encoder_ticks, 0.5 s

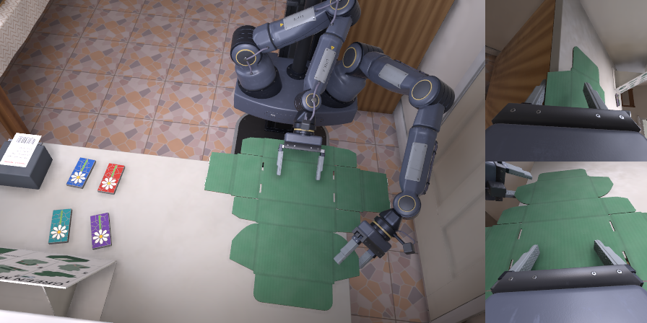R joints -93 79 -70 120 -44 -15 105, 486 14 778, 82 0 -58, 0 -100 0, 110. L joints 15 59 15 59 34 31 -27, 755 153 774, 61 -60 -52, -2 -67 74, 70. Torso joints 339. Base. Camera 1166 -135 1790, -57 -2 -82, -12 99 5
994,2945,1256,3418,1547,1883,3239,110,2221,2723,2222,2725,2432,2400,1736,70,339,0,0,2048

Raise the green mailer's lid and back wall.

999,2954,1261,3416,1551,1877,3240,110,2393,2730,2484,2811,2509,2384,1458,70,338,0,0,2048
